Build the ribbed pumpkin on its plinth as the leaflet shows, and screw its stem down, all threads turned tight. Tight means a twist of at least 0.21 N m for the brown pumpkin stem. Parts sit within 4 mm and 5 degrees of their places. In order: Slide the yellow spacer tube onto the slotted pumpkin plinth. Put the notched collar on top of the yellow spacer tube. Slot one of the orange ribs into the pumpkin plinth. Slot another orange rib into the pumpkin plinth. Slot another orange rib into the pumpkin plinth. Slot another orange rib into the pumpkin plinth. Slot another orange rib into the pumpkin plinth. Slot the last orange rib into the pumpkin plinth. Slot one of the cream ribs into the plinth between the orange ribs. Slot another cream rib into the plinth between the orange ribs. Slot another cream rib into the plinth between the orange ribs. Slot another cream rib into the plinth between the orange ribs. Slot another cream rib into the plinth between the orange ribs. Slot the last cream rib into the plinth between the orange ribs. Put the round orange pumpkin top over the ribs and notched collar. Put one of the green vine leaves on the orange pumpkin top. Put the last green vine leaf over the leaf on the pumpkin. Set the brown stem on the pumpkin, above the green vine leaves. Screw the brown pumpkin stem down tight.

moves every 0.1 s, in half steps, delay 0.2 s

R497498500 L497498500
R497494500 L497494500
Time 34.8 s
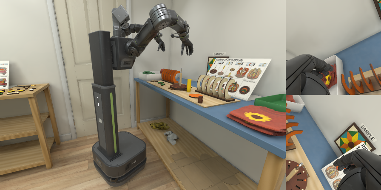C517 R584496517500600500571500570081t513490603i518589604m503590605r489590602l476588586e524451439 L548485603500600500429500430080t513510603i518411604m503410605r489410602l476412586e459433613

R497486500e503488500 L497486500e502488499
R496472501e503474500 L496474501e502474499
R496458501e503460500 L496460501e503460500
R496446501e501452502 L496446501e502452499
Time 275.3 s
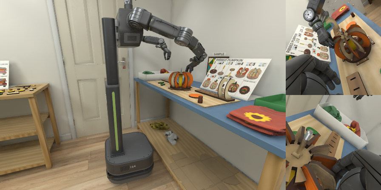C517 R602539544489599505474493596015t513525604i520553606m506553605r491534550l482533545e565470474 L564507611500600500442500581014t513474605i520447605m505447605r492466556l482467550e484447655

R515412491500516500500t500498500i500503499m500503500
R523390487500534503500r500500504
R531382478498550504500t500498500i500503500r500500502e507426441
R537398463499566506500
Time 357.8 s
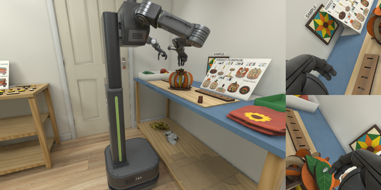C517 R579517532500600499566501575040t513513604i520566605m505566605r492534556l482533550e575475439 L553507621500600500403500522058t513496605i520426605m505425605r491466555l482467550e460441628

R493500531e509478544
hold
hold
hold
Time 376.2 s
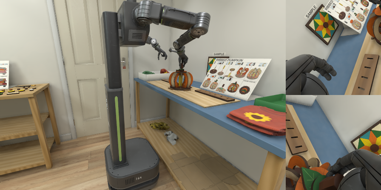C517 R585522539497600494570506571022t512520604i521554605m506556605r491536547l482535543e582457452 L553507621500600500403500522058t513496605i520426605m505425605r491466555l482467550e460441628

hold
Rt502507499i499496499m500497499
R499498498t499500500i500499500m500499500
Rt500499500i500501500m500501500
Rt500499500i500502500m500502500
Rt500499500i500503500m500503500
R499496496500498500500t500498500i500503500m500503500
R499492496500482503500t501494500i500508500m500506500r500499503l500500502
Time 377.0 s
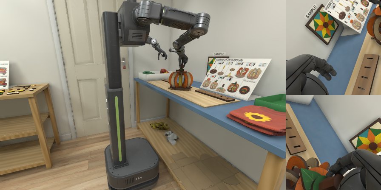C517 R585522539497600494571506570026t512517605i521555605m506557605r491536547l482535543e582458452 L553507621500600500403500522058t513496605i520426605m505425605r491466555l482467550e460441628

R501488494499460506500t501496500l500499503
R499490496496424508500t501499500i499505500r500498506l500498505
R498494497491396507500t500501500i499502500
R499496498489376506500r500500503l500500503
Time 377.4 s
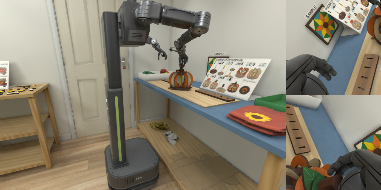C517 R585521539496600492559509580037t513513605i521563605m506563605r491535549l482534545e582456451 L553507621500600500403500522058t513496605i520426605m505425605r491466555l482467550e460441628

R500496503490370503500r500500502l501500501
R498496504490368500500r500500502l501500501
R495496504490368497500l501500501
R492498499491366495500l500500501e493516563
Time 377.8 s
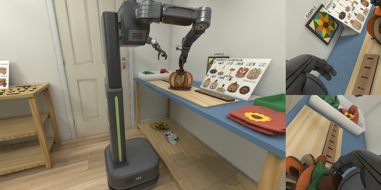C517 R585520539503599483489517598037t513514605i520564605m506564605r491534553l482533548e583451452 L553507621500600500403500522058t513496605i520426605m505425605r491466555l482467550e460441628

R492498496492366493500r500500501l500500501
R492498496493366491500e490492576
R494498495494366489500e489466577
R495498494495366486500e487446578
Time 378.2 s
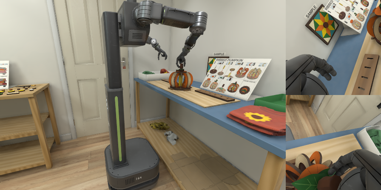C517 R584520539519597486422524558037t513514605i520564605m506564605r491534555l482533550e582453462 L553507621500600500403500522058t513496605i520426605m505425605r491466555l482467550e460441628

R495498491499366486500e487438571
R499498488502368486500e489448554
R500498487503372488500t500504500i500497500m500497500e488452540
R501500489504392489500t500506500i500495500m500495500e492466522
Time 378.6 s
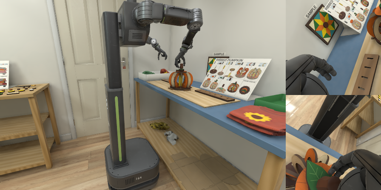C517 R584520539530595507407531483037t513514605i520564605m506564605r491534555l482533550e581446474 L553507621500600500403500522058t513496605i520426605m505425605r491466555l482467550e460441628

R501500492504418492500i500495500m500495500e494476515
R499500493502452496500t500505500i500495500m500495500
R499498496500478497500t500500499i500495500m500495500
Ri500499500m500497500
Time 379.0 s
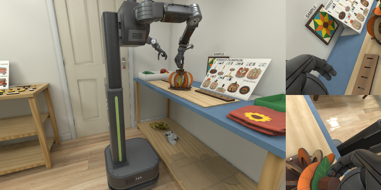C517 R584520539525593527436537433028t513519605i520559605m506559605r491534555l482533550e579439479 L553507621500600500403500522058t513496605i520426605m505425605r491466555l482467550e460441628

R499498498500504500500t500508498i500497499m500497499
R499498498500526500500t501516497i499494498m499495498r500500497l500500498
R497500500500552500500t501520495i499491497m499492496l501500498
R497500502500588500500t501513497i499494498m499494497
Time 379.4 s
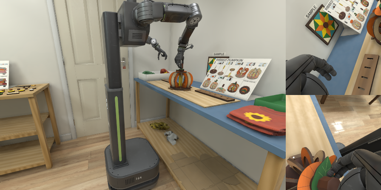C517 R584520539524593528438537431026t513519604i520558605m506558606r491534555l482533550e579438479 L553507621500600500403500522058t513496605i520426605m505425605r491466555l482467550e460441628

R495500504502618499500r500500498l501501498e504504492
R496500505502636499500t503514497i499493499m500493498r500500498
R499500506502640499500t503516496i499492498m500492497r500500498l500500498
R501500504500642500500t503517495i499491498m500491497r500500498l500500498e509508473
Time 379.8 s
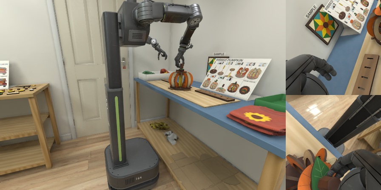C517 R584520539536593510411538474025t512521604i520558605m505558605r492534552l482533547e580439478 L553507621500600500403500522058t513496605i520426605m505425605r491466555l482467550e460441628

R501500504501642502500r500500498e510508467
R502500503503644500500i498491498r500500498l500500498
R504500502502644499500r500501498l500501498
R506500501502644499500e502474483
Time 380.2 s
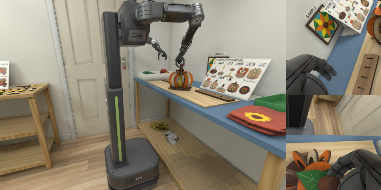C517 R584520539531593478423538552024t512521604i521557605m505558605r492534550l482534545e581439473 L553507621500600500403500522058t513496605i520426605m505425605r491466555l482467550e460441628

R507500499500642500500
R506500498500642500500e499480493
R506500495500642500500r500501499l500501499
R505500494500644497500e499490498
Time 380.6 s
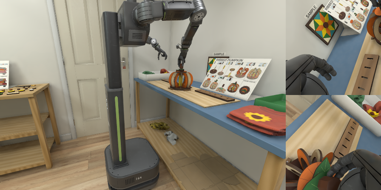C517 R585520539503593462492538592024t512521604i520557605m505558605r492535548l482535543e582435470 L553507621500600500403500522058t513496605i520426605m505425605r491466555l482467550e460441628

R504500492499644498500e498494504
R504500492499642498500e501514502
R503500490499642498500
R501500489499644498500e494502522
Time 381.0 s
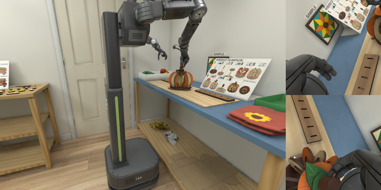C517 R585520539473593474566538565024t512521604i520557605m505558605r492536547l482535542e581432469 L553507621500600500403500522058t513496605i520426605m505425605r491466555l482467550e460441628

R499500488499644498500e492498532
R497500490499644498500e490498533
R495500491498638501500t503513497i499493498m500493498e492506529
R495500491498618501500t501504499i500498499m500498499
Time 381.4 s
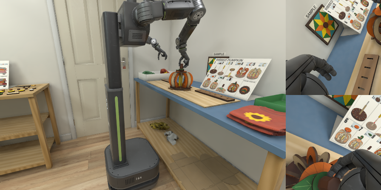C517 R585520539463593505592538490024t512521604i520558605m505558605r492536547l482535542e581433472 L553507621500600500403500522058t513496605i520426605m505425605r491466555l482467550e460441628

R495500494498592501500t500499500i500501500m500501500
R496500495498554501500t500499500i500501500
R498500497500526500500t500498500i500502500m500502500
Rt501498500i500503500m500503500
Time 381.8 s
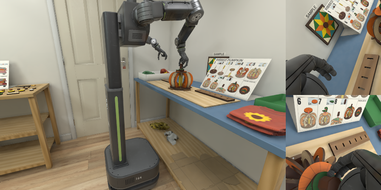C517 R585521539474593527565538434027t511519604i520559605m505559605r492536547l482535542e580434476 L553507621500600500403500522058t513496605i520426605m505425605r491466555l482467550e460441628

Rt501496500i500504500m500504500
Rt501497500i500504500r500499501l500499501
R499498496500496500500m500502500r500498503l501498502
R500496497500478500500r500499505l500499503
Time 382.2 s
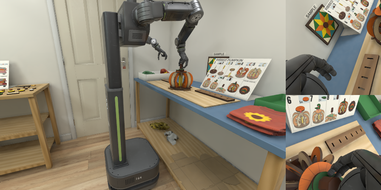C517 R585521539476593529560538430033t512516604i520562605m505562605r492536547l482535542e580435476 L553507621500600500403500522058t513496605i520426605m505425605r491466555l482467550e460441628

R502496499500454500500m501501500r500499504l501498504
R503496500500420500500l500499505e503494490
R502496503500394500500r500500502l500499503
R501498504500376500500r500500502l500500502e509512470
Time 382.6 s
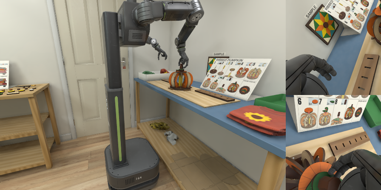C517 R585520539471593524572538441036t512515604i520564605m505564605r492534552l482533546e580434476 L553507621500600500403500522058t513496605i520426605m505425605r491466555l482467550e460441628

R501498504500370500500l501500502
R500500503502368499500r500500502
R498500504502368499500l500500501e506506478
R495500504500368500500
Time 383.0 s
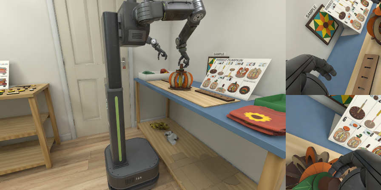C517 R585520539462593497592538506036t512515604i520564605m506564605r492534554l482533550e581435471 L553507621500600500403500522058t513496605i520426605m505425605r491466555l482467550e460441628

R494498505500368500500r500500501
R492498503501368502500e503514488
R493498501503368500500
R493498498503368500500
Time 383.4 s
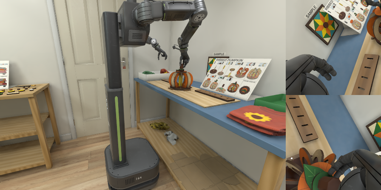C517 R585520539476592470559538571036t512515604i520564605m506564605r492534555l482533550e582437468 L553507621500600500403500522058t513496605i520426605m505425605r491466555l482467550e460441628

R490498497501368502500
R490500497500366500500e499536508
R492500496500366500500e497532515
R491500495500366500500e495526519
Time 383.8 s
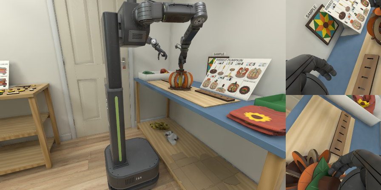C517 R585520539505593462488538592036t512515604i520564605m506564605r492534556l482533550e583441466 L553507621500600500403500522058t513496605i520426605m505425605r491466555l482467550e460441628

R492500493500366500500e494520528
R493500491501368502500e493512531
R495498491500368500500e492508526
R497498490500368500500e492502529
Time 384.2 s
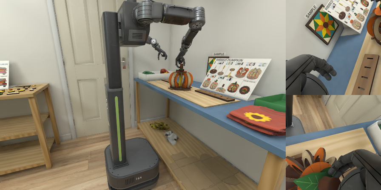C517 R584520539531593478424538553036t512515604i520564605m506564605r492534556l482533550e582446469 L553507621500600500403500522058t513496605i520426605m505425605r491466555l482467550e460441628

R497498490500366500500e491482537
R500498490500366500500e491464540
R503498490500372500500t500502500i500497500m500498500e489460534
R503498490499392498500t500504500i500495500m500495500e492478526
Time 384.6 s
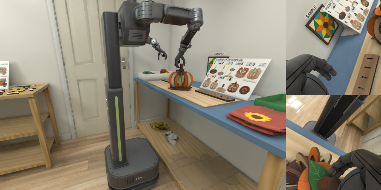C517 R584520539537593508409537481036t512515604i520564605m506564605r492534556l482533550e581445473 L553507621500600500403500522058t513496605i520426605m505425605r491466555l482467550e460441628

R501498492499418498500e493482518
R501498494500452500500t500503500i500495500m500495500
Rt500503500i500495500m500495500 L499498496
Rt500498500i500495500m500498500
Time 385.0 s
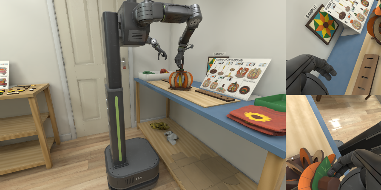C517 R584520539525593528438538431029t513518604i520560605m506560605r492534556l482533550e580440478 L553507621500600500403500522058t513496605i520426605m505425605r491466555l482467550e460441628

R499500498500504500500t500503500i499499500e497498510
R497500500500526500500t501510498i499496498m500496498r500500498l500500498e496490511
R498500501500552500500t501517496i499493498m499493497l501500498
R497500502500590500500t502517496i499492498m499492497r500500497
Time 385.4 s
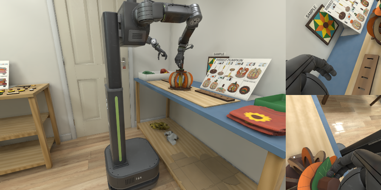C517 R584520538524593529440537429027t513518604i520558606m506558605r492534556l482533550e580439478 L553507621500600500403500522058t513496605i520426605m505425605r491466555l482467550e460441628

R495498504500618500500i499491498m499491497l501501498
R496500505502636499500r500500498
R498500507502642499500r500500498l500500498
R499500506500642500500r500500498l500500498e509510470
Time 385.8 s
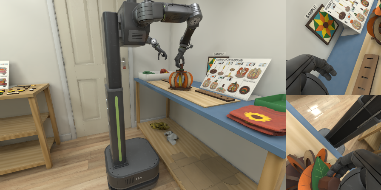C517 R584520539536593511411537473024t513521604i520557605m505558605r492534553l483533547e580439478 L553507621500600500403500522058t513496605i520426605m505425605r491466555l482467550e460441628

R502500506500644500500
R505500504500644500500t501516496r500500498l500500498e508502468
R505500504502644499500
R507498502502644499500r500500498l500501498
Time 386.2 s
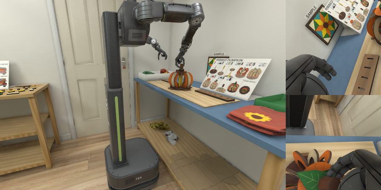C517 R584520539531593479423538551024t513521604i521557605m505558605r492534551l482533545e581440473 L553507621500600500403500522058t513496605i520426605m505425605r491466555l482467550e460440628

R507498499502642499500
R509498498502644499500e497466500
R509500495500644500500r499501499l500501499e499482498
R508500494500644500500e499490498
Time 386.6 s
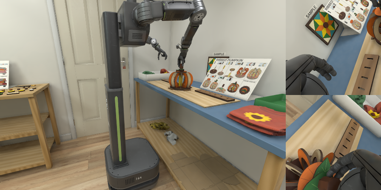C517 R585520539504593462491538592024t512521604i521557605m505558605r492534548l482534543e582435470 L553507621500600500403500522058t513496605i520426605m505425605r491466555l482467550e460441628

R507500492500644500500e500502500
R505500491500644500500e499506506
R504500489500644500500r500501499e501518507
R501500489500644500500e500524510
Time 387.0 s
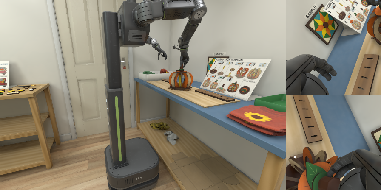C517 R585520539473593473565538566024t512520604i521557605m505558605r491535548l482535543e581433469 L553507621500600500403500522058t513496605i520426605m505425605r491466555l482467550e460441628

R500500487500644500500e498520517
R497498487500644500500e494508528
R496500488500640500500t501512497i498494498m500494498r500501500e491504535
R495500491497620500500t500504499i499498499m500498499r500501500
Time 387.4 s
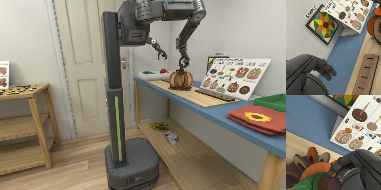C517 R585520539462593504592538491024t512520604i521557605m505558605r491535547l482535543e582436470 L553507621500600500403500522058t513496605i520426605m505425605r491466555l482467550e460441628

R494498492498592501500t500499500i500501500m500501500r500499500
R495498494500556500500t500499500i501501500m500502500r500499500
Rt500498500i500502500m500502500
Rt501498500i500502500m500503500
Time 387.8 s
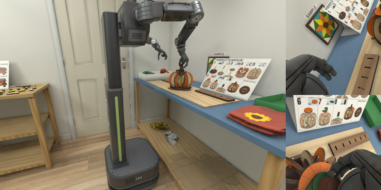C517 R585521538474593526565537434027t512519604i520558605m505558605r492535547l482535543e580436475 L553507621500600500403500522058t513496605i520426605m505425605r491466555l482467550e460441628

Rt501497500i500504500m500504500
Ri500503500
R499500498500498500500i500503500r500499502l500499501
R500498497500480500500m500501500r500499505l500498504
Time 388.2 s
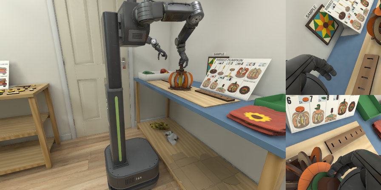C517 R585520538476593528561537430033t512516604i521561605m505562605r492535547l482535543e580437475 L553507621500600500403500522058t513496605i520426605m505425605r491466555l482467550e460441628

R502496499500458500500l500499503
R503496500500424500500i499501500l500500504e503492490
R502496503500394500500r500500502l501500503
R501498504500374500500r500500502l501499503e504488482
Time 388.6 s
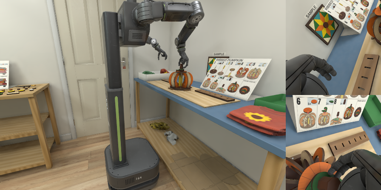C517 R585520538471593524571537440036t512515604i521563605m505563605r492534551l482533546e581437475 L553507621500600500403500522058t513496605i520426605m505425605r491466555l482467550e460441628

R499498506500368500500l501499502
R499498506500366500500r500500502
R498498504501366502500r500500502l500500501e506504478
R497498502503366500500
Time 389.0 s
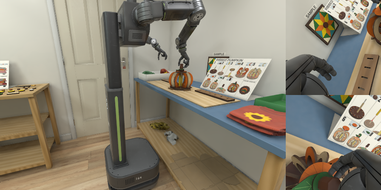C517 R585520539462593497592538505036t512515604i520564605m505563605r492534554l482533549e581435472 L553507621500600500403500522058t513496605i520426605m505425605r491466555l482467550e460441628

R496498501503368500500
R494498502502368499500e504518489
R491500502500366500500
R491500502500366500500
